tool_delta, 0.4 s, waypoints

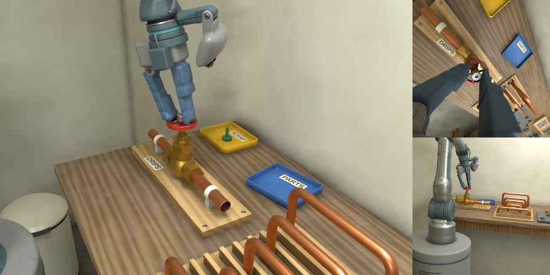R -36 304 680, 21 97 -9, 88 -23 -42, 25. Camera 458, 0 46 89, 100 0 0

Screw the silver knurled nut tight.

R493506451494510462535
